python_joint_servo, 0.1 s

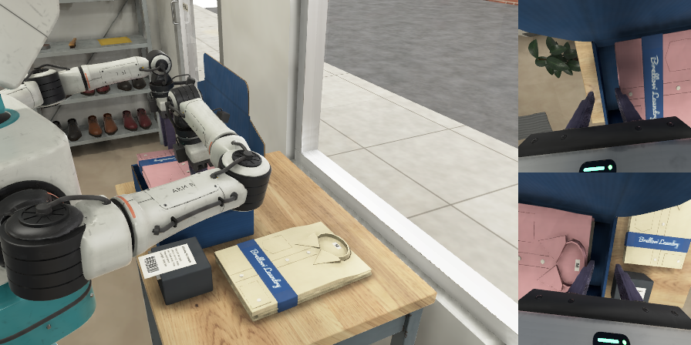R joints 83 3 -79 79 -104 99 95, 478 32 942, 8 -3 -100, -36 -93 0, 50. L joints 86 39 -80 58 -97 94 -3, 597 344 940, 2 -1 -100, -36 -93 0, 50. Torso joints 367. Base. Camera -54 -691 1513, 62 61 -49, 70 -71 0
right.servo_j([1.446, 0.060, -1.382, 1.384, -1.817, 1.734, 1.650])
right.gripper.move(0.050)
left.servo_j([1.499, 0.682, -1.395, 1.012, -1.687, 1.634, -0.045])
left.gripper.move(0.050)
torso.move(0.367)
base.move(0.000, 0.000, 0.000)

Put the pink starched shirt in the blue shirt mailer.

right.servo_j([1.437, 0.063, -1.386, 1.389, -1.824, 1.723, 1.651])
left.servo_j([1.491, 0.682, -1.394, 1.014, -1.686, 1.626, -0.044])
